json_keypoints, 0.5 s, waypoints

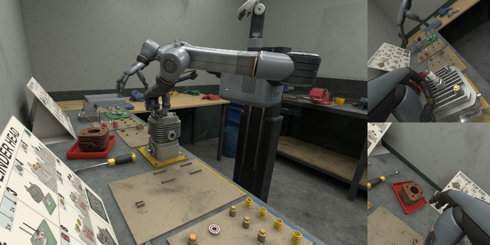R 527 -330 232, -3 0 -100, 99 -10 -3, 96, tips 17 -21 118, 30 113 120, 6 114 121, -19 114 117. L 583 -22 178, -1 0 -100, -6 100 1, 1, tips 17 -33 107, 25 -57 109, 6 -45 63, -14 -42 56. Base. Camera 977 583 379, -62 -73 -29, -77 64 4
{"right": {"points": [529.9, -330.7, 351.8, 469.2, -324.5, 233.3, 584.6, -336.2, 230.3], "thumb": [17.1, -20.6, 117.8], "index": [29.8, 113.0, 119.7], "middle": [5.6, 114.5, 120.6], "ring": [-18.7, 114.2, 116.8]}, "left": {"points": [583.9, -22.6, 297.9, 582.5, -11.4, 178.0, 583.8, -32.6, 177.9], "thumb": [16.8, -33.2, 107.4], "index": [24.8, -56.8, 109.5], "middle": [5.6, -45.2, 63.1], "ring": [-13.5, -42.5, 56.3]}, "base": [0.0, 0.0, 0.000]}

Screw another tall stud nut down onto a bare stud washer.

{"right": {"points": [529.2, -330.0, 352.3, 468.5, -323.8, 233.8, 583.9, -335.5, 230.9], "thumb": [17.0, -20.4, 117.9], "index": [30.0, 112.9, 119.7], "middle": [5.6, 114.7, 120.8], "ring": [-18.4, 114.4, 116.7]}, "left": {"points": [581.5, -17.1, 298.0, 569.3, -10.0, 178.1, 591.9, -25.1, 177.9], "thumb": [16.8, -30.2, 107.3], "index": [25.1, -63.0, 109.3], "middle": [5.6, -45.2, 64.1], "ring": [-13.5, -42.5, 57.3]}, "base": [0.0, 0.0, 0.001]}
